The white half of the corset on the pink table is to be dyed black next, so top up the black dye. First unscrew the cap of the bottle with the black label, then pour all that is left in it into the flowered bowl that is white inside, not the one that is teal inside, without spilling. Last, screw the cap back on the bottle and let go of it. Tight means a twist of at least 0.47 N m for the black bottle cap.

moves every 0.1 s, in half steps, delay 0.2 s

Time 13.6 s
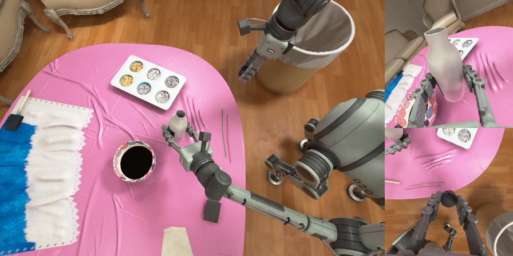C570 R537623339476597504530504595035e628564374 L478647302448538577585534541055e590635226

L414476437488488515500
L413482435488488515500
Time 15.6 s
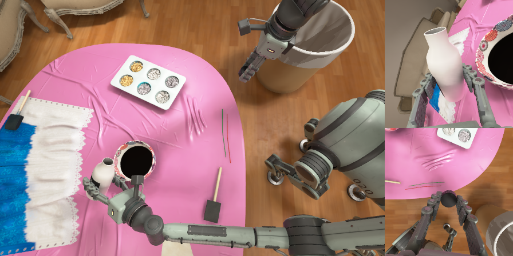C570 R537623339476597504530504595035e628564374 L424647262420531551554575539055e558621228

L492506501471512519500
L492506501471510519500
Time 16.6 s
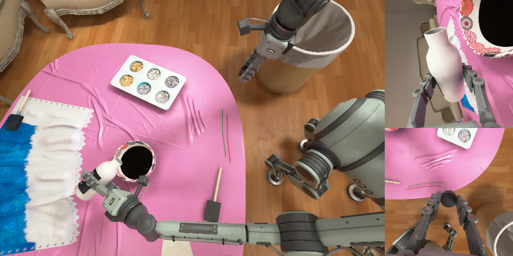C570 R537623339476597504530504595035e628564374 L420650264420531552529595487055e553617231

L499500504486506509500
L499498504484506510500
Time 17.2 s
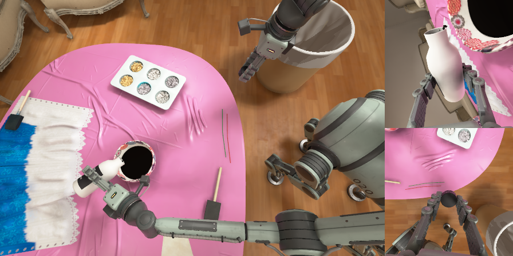C570 R537623339476597504530504595035e628564374 L420650266420531551517594470055e552617231

L501496508486506509500
L501494508486506509500
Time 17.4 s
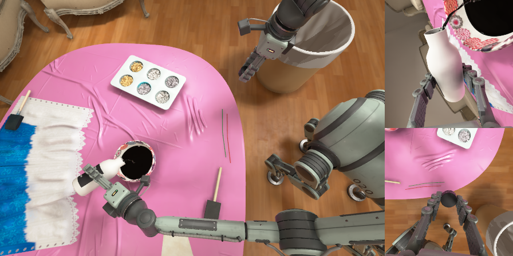C570 R537623339476597504530504595035e628564374 L420649266420531552513592464055e553617231

L501494508486506509500
L501494508484506510500
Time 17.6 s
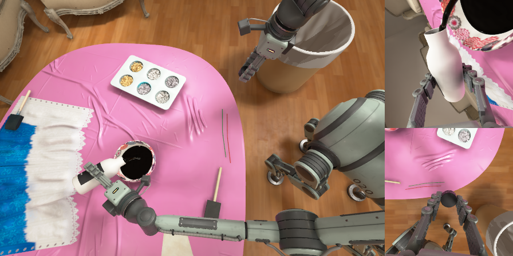C570 R537623339476597504530504595035e628564374 L420649267420531552509591459055e553617232

L501492508485506512500
L503490509486506509500
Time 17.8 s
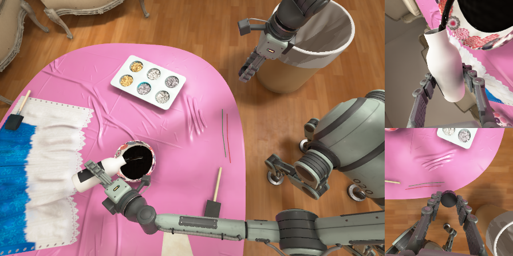C570 R537623339476597504530504595035e628564374 L420648268420531552505589454055e553617231

L506492511484506510500
L505490513481508513500
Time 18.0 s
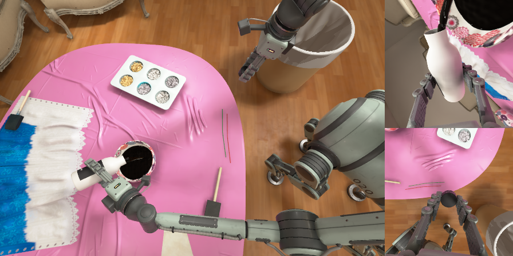C570 R537623339476597504530504595035e628564374 L420647269420531552500586449055e553617231

L506488517479510514500
L509486520476510515500
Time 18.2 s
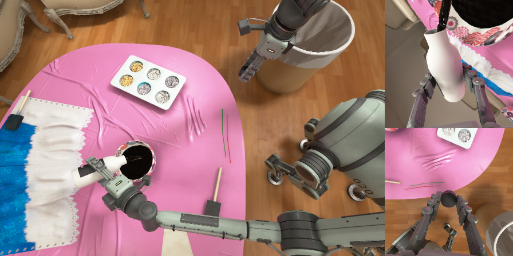C570 R537623339476597504530504595035e628564374 L420646270420531552495582443055e553618231

L512486521474510518500
L512486521474510518500
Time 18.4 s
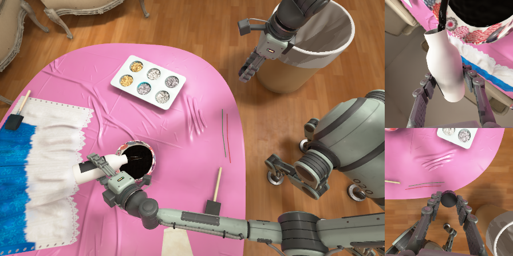C570 R537623339476597504530504595035e628564374 L421645272420531552489577437055e554618230

L513486525472512518500
L516486526472512518500
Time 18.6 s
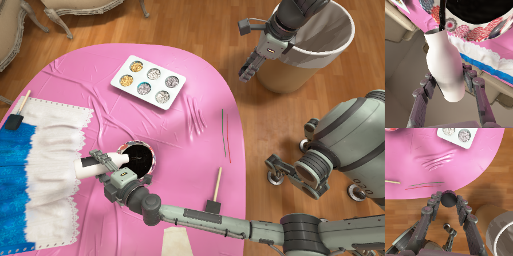C570 R537623339476597504530504595035e628564374 L422644275420531552481569430055e555618229

L518488528474510518500
L514490523479508514500
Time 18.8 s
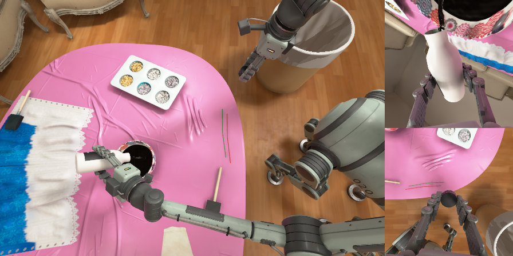C570 R537623339476597504530504595035e628564374 L424642278420531552474559424054e556619228

L508496512
hold
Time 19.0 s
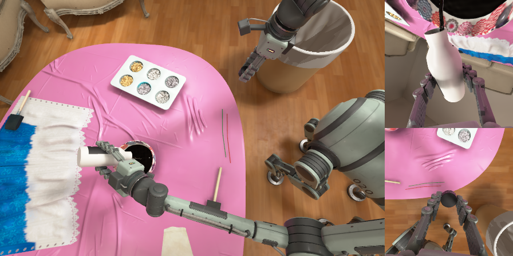C570 R537623339476597504530504595035e628564374 L426641281420531552467550420054e557619227

hold
L500500500500500500500
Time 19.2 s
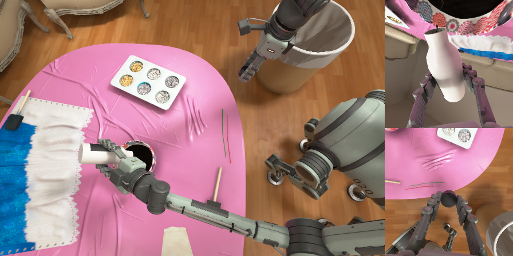C570 R537623339476597504530504595035e628564374 L427641281420531552466548419054e557619226

hold
hold
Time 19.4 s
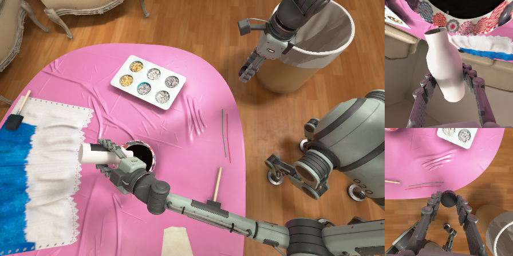C570 R537623339476597504530504595035e628564374 L427641281420531552466548419054e557619226

hold
hold
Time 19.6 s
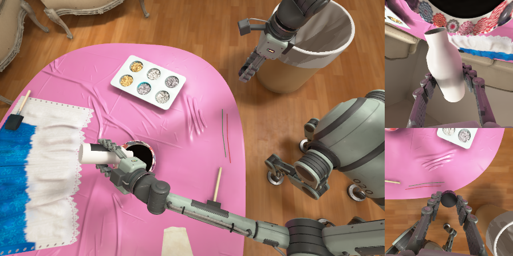C570 R537623339476597504530504595035e628564374 L427641281420531552466548419054e557619226

L500500500521492486500
L500500500545482471500
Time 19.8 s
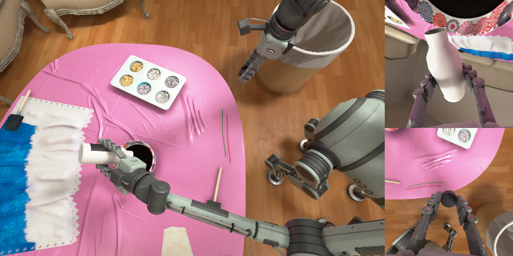C570 R537623339476597504530504595035e628564374 L427641281420531552466548419054e557619226

L500500500564474458500
L499500498574470451500
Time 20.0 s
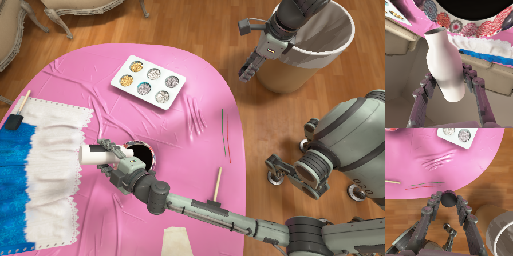C570 R537623339476597504530504595035e628564374 L427640281420531552473559424054e557620227

L498500501579470449500
L500500500578470449500
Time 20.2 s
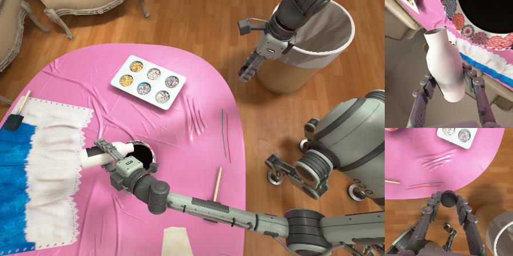C570 R537623339476597504530504595035e628564374 L427641281420531552492580440054e559622231

L500500500571472454500
L503500503558476460500
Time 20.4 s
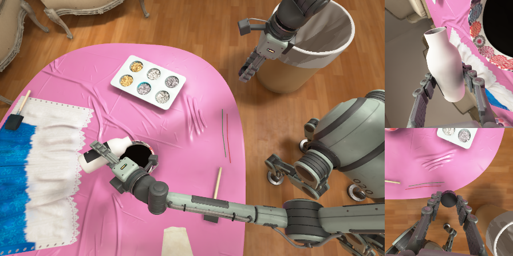C570 R537623339476597504530504595035e628564374 L426641281421531552515593467054e559623237

L529498517540488469500
L559496534524498477500
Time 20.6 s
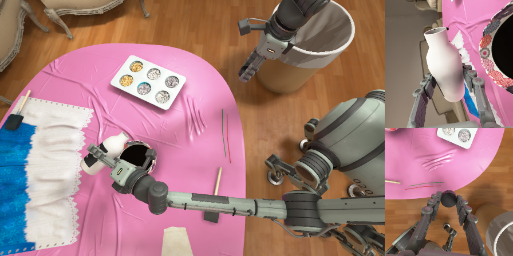C570 R537623339476597504530504595035e628564374 L427640281421531552533594493054e560624242

L579500544517504477500
L591504553519506474500
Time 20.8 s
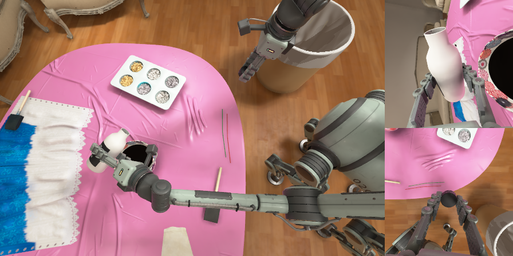C570 R537623339476597504530504595035e628564374 L431640284422533554543590507054e562626245

L596508555520508472500
L597512557520508472500
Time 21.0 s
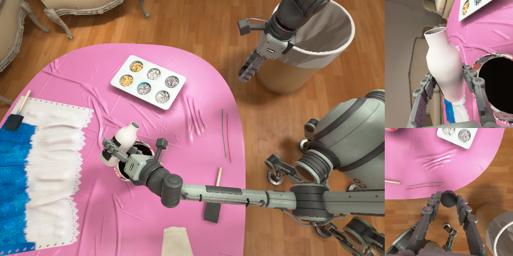C570 R537623339476597504530504595035e628564374 L440640289426536557551585512054e568629247

L594518556520508472500
L594524556520508474500e555516510
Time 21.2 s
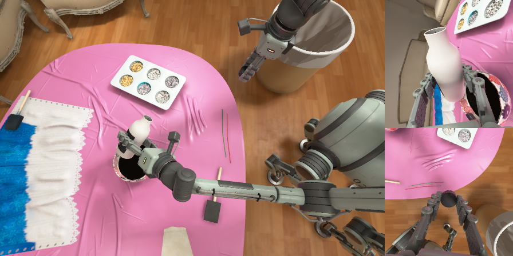C570 R537623339476597504530504595035e628564374 L451641295432539561560578517054e574633249

L594528556520510474500e556514510
L593532554520510472500
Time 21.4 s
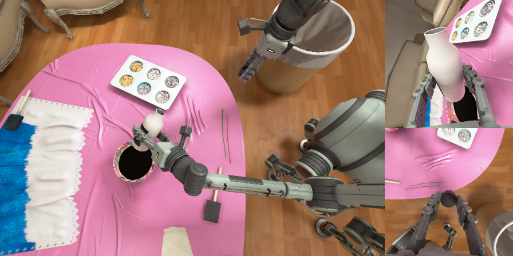C570 R537623339476597504530504595035e628564374 L461643301437541566568570521054e581635251

L591532555520508472500
L594530556520508474500
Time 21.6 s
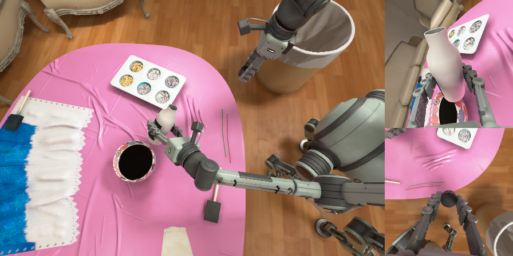C570 R537623339476597504530504595035e628563374 L471647307444542571576561524054e587636253

L597526557520508474500
L596522555520508472500
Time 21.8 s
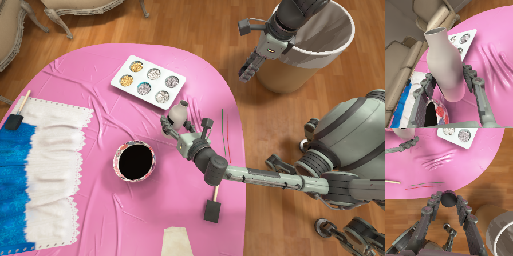C570 R537623339476597504530504595035e628563374 L481650312450542575582551526054e593638255

L594516556522508471500e554504504
L593514554520508472500e547504471
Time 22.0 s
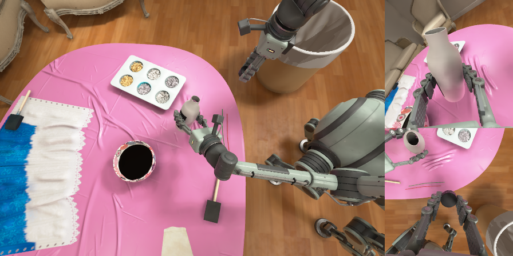C570 R537623339476597504530504595035e628563374 L492653319456541580587540528054e601639257

L595510553520508472500e540504446
L595508553520508474500e533502437
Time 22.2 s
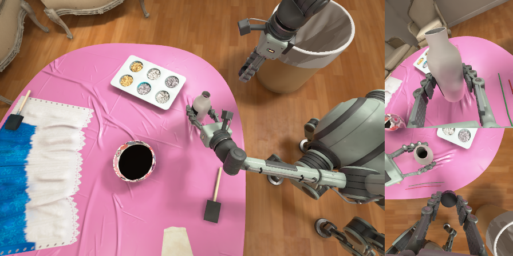C570 R537623339476597504530504595035e628563374 L502654325463539584592528528054e607639258

L595508553520508474500e534500452
L593506552517506477500e533498461
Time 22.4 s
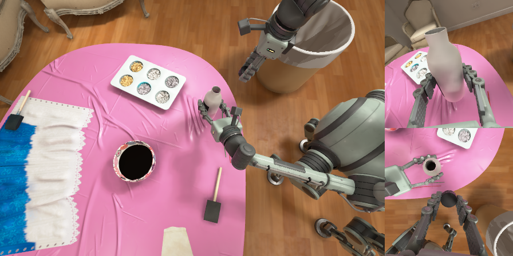C570 R537623339476597504530504595035e628563374 L512655330469537588595516527054e612639253

L580502546510504486500e531498468
L561502534e522496471
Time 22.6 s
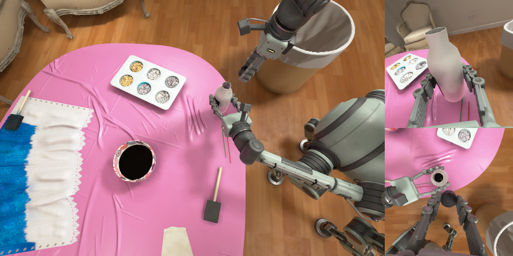C570 R537623339476597504530504595035e628563374 L523656336474533591597504526054e616639248

L534502518502502499500e508498480
L510500505e499500490
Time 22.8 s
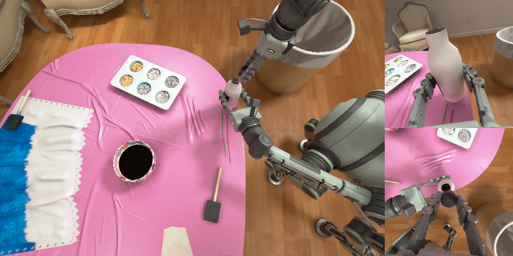C570 R537623339476597504530504595035e628563374 L531657341476531592597500525054e619639244

hold
hold
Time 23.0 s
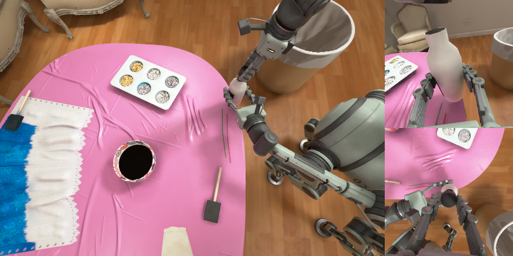C570 R537623339476597504530504595035e628563374 L534657343477531592597500525054e621639242

R501514502
R501528502
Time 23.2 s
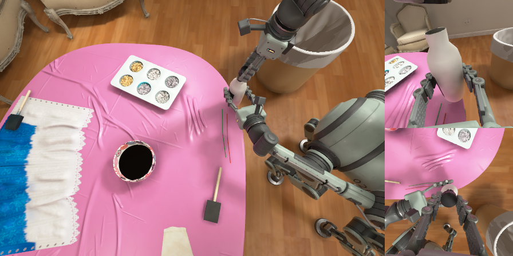C570 R537623339476597504530504595035e628563374 L534657343477531592597500524054e620639241

R500530500
R500522500
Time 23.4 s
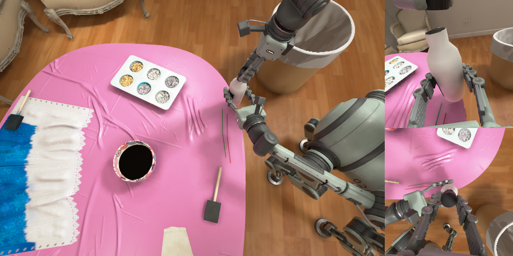C570 R537625340476597504530504595035e628564374 L534657342477531592597500524054e620639241

R497514499
R494506500
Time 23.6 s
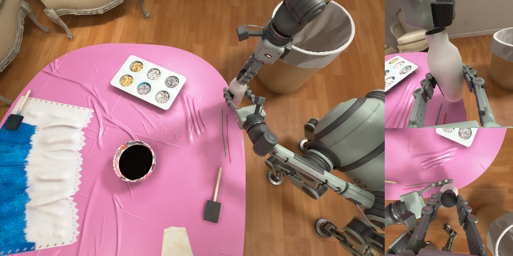C570 R537628340476597504530504595035e628566374 L534657342477531592597500524054e620639241

R492502501
R492502501
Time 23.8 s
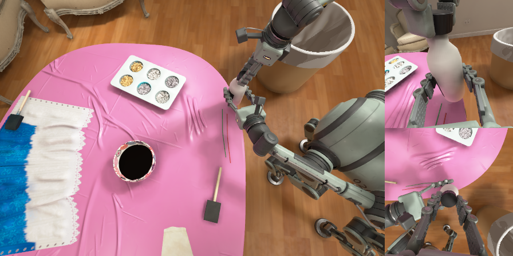C570 R536630340476597504530504595035e628567373 L534657342477531592597500524054e620639241

R492504501499500492500
R494506502498500482500
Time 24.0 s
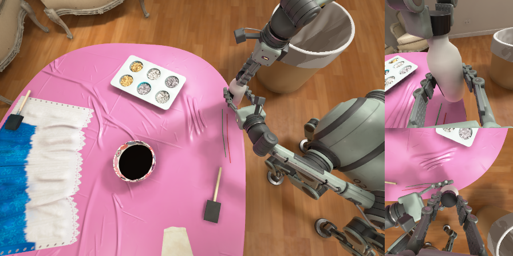C570 R535630340477597504530504595035e627566373 L534657342477531592597500525054e620639241

R494508502496500478500
R496508499497500480500
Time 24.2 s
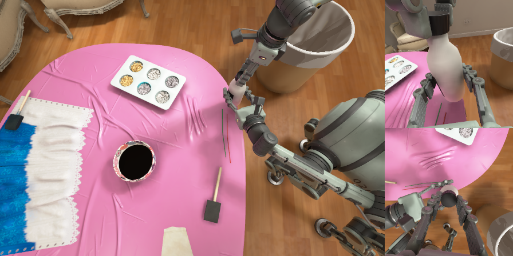C570 R535630340481598503531503595035e626566371 L534657342477531592597499525054e620639241

R497508499498500482500
R499506498498500484500
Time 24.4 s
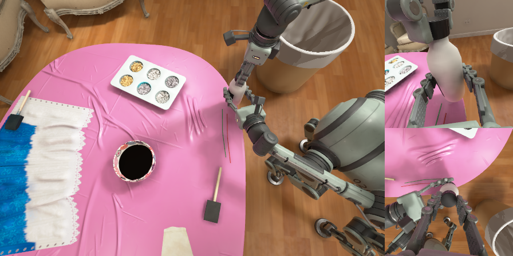C570 R534631340490600501531502595035e622566366 L534657343477531592597499525054e620639241

R502506499
R502504499499500498500
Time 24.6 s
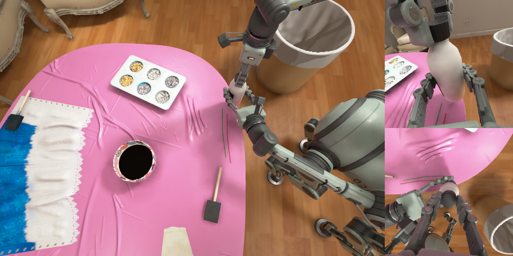C570 R534632340497600501531500595035e619565362 L534657342477531592597500524054e620639241

hold
hold
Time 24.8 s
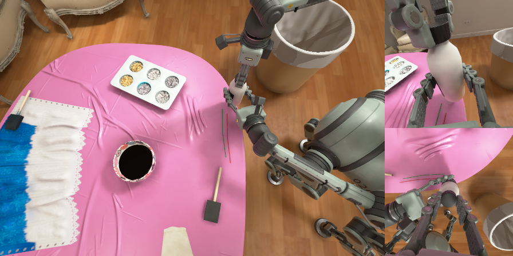C570 R534632340500600501531499595035e617565359 L534657342477531592597500524055e620639241

R502500499498522501500
R502502499498550501500
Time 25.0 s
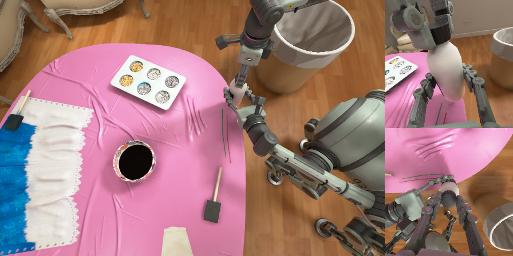C570 R534632340500600501531499595035e617565359 L534657342477531592597500524054e621639241

R500502500498574501500
R499500498500590500500
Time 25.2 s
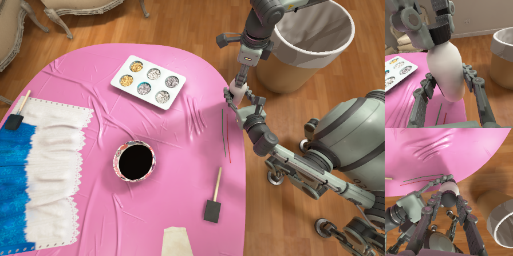C570 R535632340500600501542500591035e617565359 L534657342477531592597500524054e621639241

R500500500500598500500
R500502500498600501500
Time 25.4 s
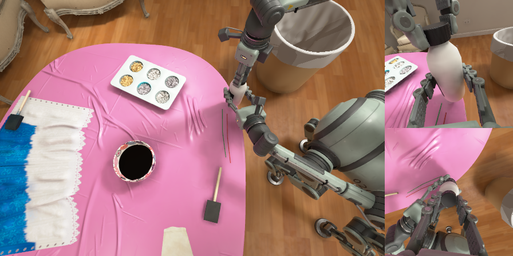C570 R535633340500600501567500574035e617566359 L534657342477531592597500524054e621639241

R500502500498600501500e501514497
R502500499498600501500
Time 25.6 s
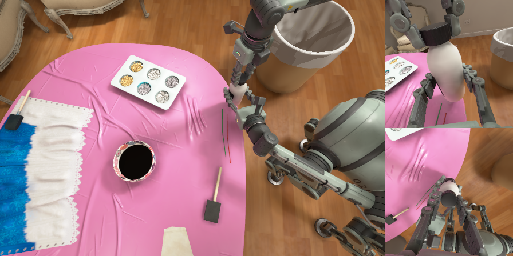C570 R534632340500600501590500544035e617566359 L534657342477531592597500524054e621639241

R502502499498600501500
R502502499498600501500
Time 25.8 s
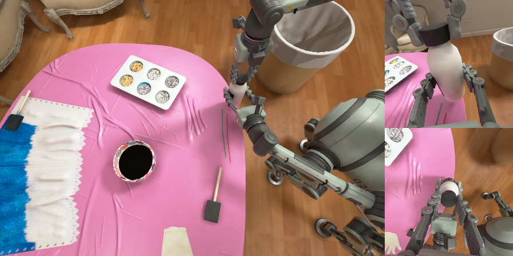C570 R534633340500600501600500508035e617567358 L534657342477531592597500524054e620639241

R500500500497600499500
R500500500497598499500
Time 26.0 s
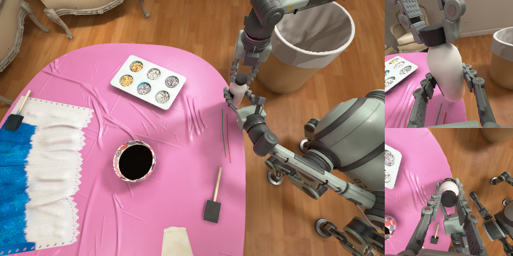C570 R535633340500600501596501470035e618568359 L534657342477531592597500524054e621639241

R501500497500598500500
R501502497500600500500
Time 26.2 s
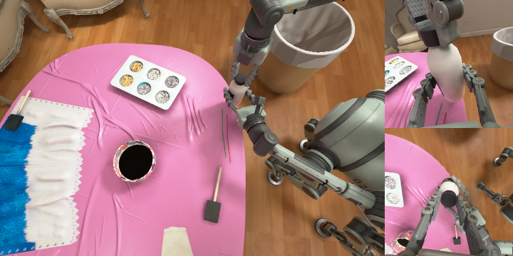C570 R534633340500600500578500437035e618568358 L534657342477531592597500524054e621639241

R501502497498600501500
R500500500498600501500
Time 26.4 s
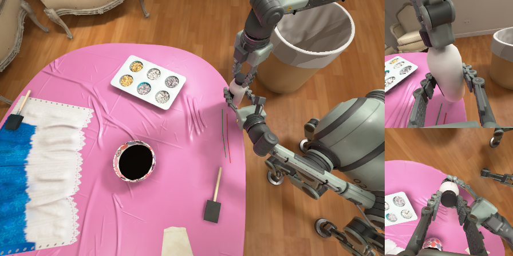C570 R534633340500600501541501409035e618569358 L534657342477531592597500524054e621639241

R502500499498600501500
R502500499498600501500e499516496
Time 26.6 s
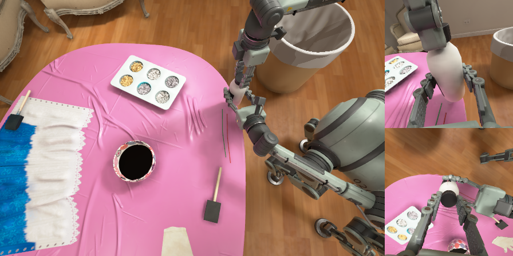C570 R534633340500600501514501401035e618570358 L534657342477531592597500524054e621639241

R502502499498600501500
R499502498498600501500
